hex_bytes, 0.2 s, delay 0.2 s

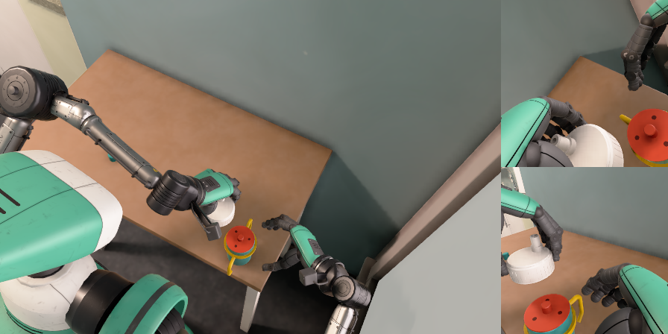R 87 895 331, -69 71 14, 3 -17 99, 77, tips 15 1 125, 21 93 126, 4 93 125, -12 94 122, -28 95 107. L -26 865 405, -1 100 1, -73 0 -68, 67, tips 16 -7 124, 21 -89 125, 4 -89 125, -12 -84 122, -28 -85 109. Base. Camera 1856, 5 86 51, 100 -5 0

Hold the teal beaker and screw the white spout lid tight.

7867E189C73F92C91B31A80080080080080080080080080080080080080080080092E7E58588177FC881757800800800800800800800800800800800800800800800800800800
